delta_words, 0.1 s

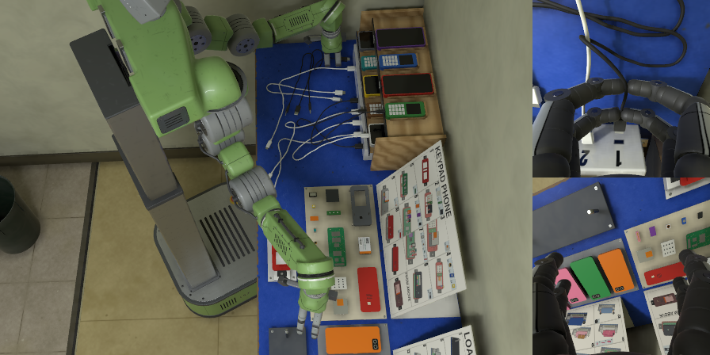R 26 1521 429, 0 100 0, 29 0 96, 126, tips 18 -74 147, 18 74 147, -18 74 147, -18 -74 147. L 121 1701 1340, 5 100 0, -2 0 100, 0, tips 18 12 130, 18 -3 131, -18 -7 131, -18 8 131. Base. Camera 2527, -6 88 46, 100 6 0

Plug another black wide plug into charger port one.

R right 0 tipaway 0i500500500m500500500r500500500 L right 0 tipright 1 open 1t500496498i500505497m500506496r500494496 B500500500
